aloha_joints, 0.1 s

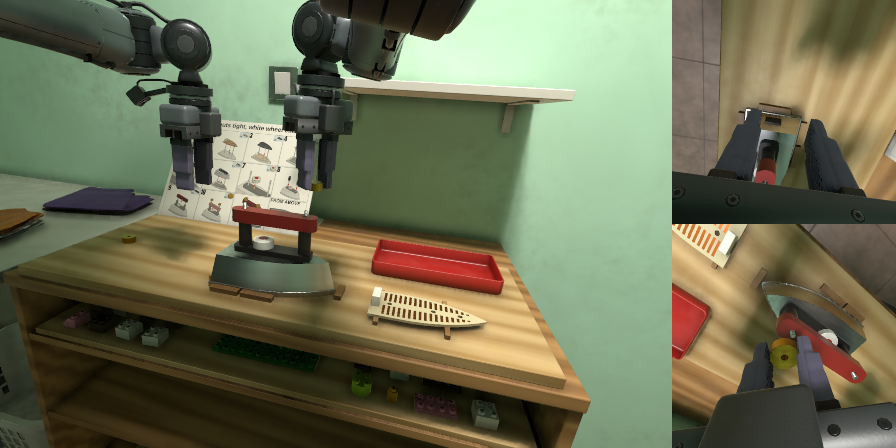R joints -8 -8 -12 99 -66 -100 -151, 321 -57 209, 0 1 -100, -75 66 1, 26. L joints -13 -1 -3 104 -56 -92 -31, 321 161 185, 0 1 -100, 100 1 0, 42. Torso joints 730. Base. Camera -204 -221 321, 92 22 -31, 25 -97 7
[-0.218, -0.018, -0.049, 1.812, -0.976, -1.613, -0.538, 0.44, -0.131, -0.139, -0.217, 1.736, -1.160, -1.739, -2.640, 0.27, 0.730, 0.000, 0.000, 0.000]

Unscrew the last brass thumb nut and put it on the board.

[-0.185, -0.006, -0.191, 1.784, -0.930, -1.627, -0.442, 0.44, -0.165, -0.118, -0.144, 1.801, -1.045, -1.731, -2.490, 0.00, 0.729, 0.000, 0.000, 0.000]
